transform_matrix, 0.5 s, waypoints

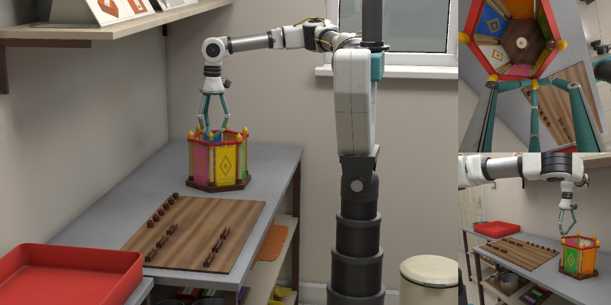R 548 -382 201, 2 6 -100, -60 80 4, 14, tips 0 -14 198, 12 7 198, -11 6 199. Base. Camera -194 1854 793, 28 -92 -27, -96 -29 -1
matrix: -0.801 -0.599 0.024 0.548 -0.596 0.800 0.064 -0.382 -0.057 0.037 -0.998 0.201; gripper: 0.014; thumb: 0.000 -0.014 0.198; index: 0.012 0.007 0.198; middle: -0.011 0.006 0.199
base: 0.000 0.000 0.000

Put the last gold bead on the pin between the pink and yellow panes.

matrix: -0.801 -0.598 0.024 0.548 -0.596 0.800 0.064 -0.382 -0.057 0.037 -0.998 0.189; gripper: 0.000; thumb: 0.000 -0.004 0.195; index: -0.001 -0.002 0.193; middle: 0.003 -0.001 0.193
